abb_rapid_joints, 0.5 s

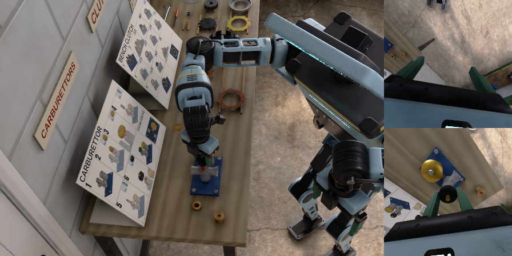R joints 123 35 -88 95 -83 96 -137, 522 -166 145, 0 0 -100, -30 95 0, 41. L joints 0 136 50 103 133 -94 44, 415 271 334, 0 0 -100, 0 100 0, 110. Torso joints 423. Base. Camera 877 548 1286, -27 -57 -77, -83 54 -11
T_ROB_R: MoveAbsJ [123.2,34.7,-88.4,94.8,-82.6,96.0,-137.0], vmax, fine, tool0;
T_ROB_R: g_MoveTo 40.9;
T_ROB_L: MoveAbsJ [0.5,135.6,50.4,103.3,133.4,-94.1,44.3], vmax, fine, tool0;
T_ROB_L: g_MoveTo 110.0;
Set_torso [423.1];
Set_base [0.0,0.0,0.0];

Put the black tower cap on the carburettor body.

T_ROB_R: MoveAbsJ [121.6,34.8,-88.2,95.2,-84.0,95.4,-149.5], vmax, fine, tool0;
T_ROB_R: g_MoveTo 30.9;
T_ROB_L: MoveAbsJ [0.4,135.6,50.4,103.2,133.4,-94.1,44.2], vmax, fine, tool0;
